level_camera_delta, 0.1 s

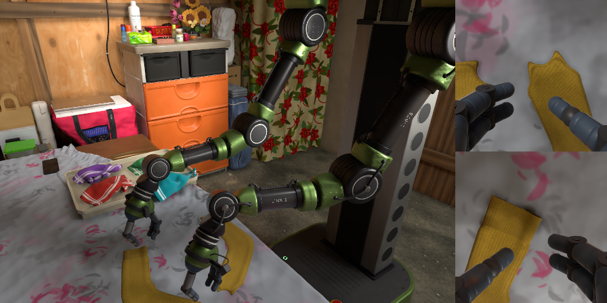R -266 654 786, 0 100 0, 70 0 71, 36, tips 0 -27 145, 12 26 146, -12 26 146. L -65 655 585, 0 100 0, -70 0 -71, 35, tips 0 27 145, 12 -26 147, -12 -25 146. Base. Camera 1192, 0 41 91, 100 0 0

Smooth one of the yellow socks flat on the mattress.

R498507499499501501501t500500500i500500500m500500500 L499507499500500500501t500500500i500499500m500500500 B500500500
